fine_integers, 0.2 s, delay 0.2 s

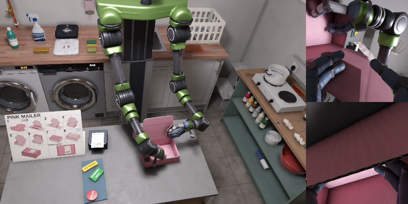R 593 -34 22, -37 11 -92, -38 -92 5, 61, tips 0 -40 146, 12 38 146, -12 38 146. L 544 70 177, 5 -96 -29, 16 -28 95, 45, tips 0 32 146, 12 -30 147, -12 -29 147. Base. Camera 1364 -410 1354, -66 27 -70, 28 95 9
59315,-3367,2232,-29900,6061,6131,6069,0,-3971,14580,1151,3829,14637,-1152,3787,14646,54389,7046,17669,18531,1866,-633,4451,0,3202,14596,1152,-3049,14663,-1152,-2870,14658,0,0,0

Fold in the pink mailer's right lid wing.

59040,-3501,974,-29865,5880,6185,5691,0,-3861,14623,1152,3247,14815,-1151,3765,14664,56326,10976,17598,18589,1737,-650,4567,0,3194,14600,1151,-3072,14662,-1152,-3064,14658,-4,-1,2
